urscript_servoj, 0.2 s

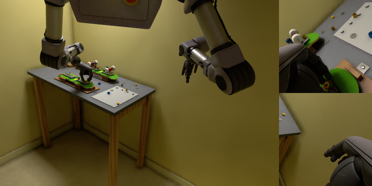R joints -36 30 139 9 -65 24, 306 -329 1006, 0 0 -100, 100 0 0, 96, tips 15 -12 123, 26 105 124, 5 106 125, -16 106 122, -40 102 103. L joints 7 14 84 42 -65 -51, 481 295 846, 0 0 -100, -73 69 0, 20, tips 15 -29 124, 22 -64 125, 5 -64 125, -11 -40 66, -27 -38 59. Torso joints 764. Base. Camera -693 -130 1348, 90 4 -43, 9 -99 8
servoj([-0.6224, 0.5170, 2.4289, 0.1637, -1.1284, 0.4265]) # right
rq_move(0) # right
set_thumb([0.015, -0.012, 0.123]) # right
set_index([0.026, 0.105, 0.124]) # right
set_middle([0.005, 0.106, 0.125]) # right
set_ring([-0.016, 0.106, 0.122]) # right
set_little([-0.040, 0.102, 0.103]) # right
servoj([0.1152, 0.2446, 1.4592, 0.7275, -1.1409, -0.8904]) # left
rq_move(203) # left
set_thumb([0.015, -0.029, 0.124]) # left
set_index([0.022, -0.064, 0.125]) # left
set_middle([0.005, -0.064, 0.125]) # left
set_ring([-0.011, -0.040, 0.066]) # left
set_little([-0.027, -0.038, 0.059]) # left
set_torso([0.764])
set_base([0.000, 0.000, 0.0000])

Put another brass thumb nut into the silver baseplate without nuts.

servoj([0.0910, 0.2620, 1.5727, 0.7146, -1.2009, -0.8135]) # left
rq_move(196) # left
set_thumb([0.015, -0.028, 0.124]) # left
set_index([0.022, -0.065, 0.125]) # left
set_middle([0.005, -0.066, 0.125]) # left
set_base([0.000, 0.000, -0.0001])
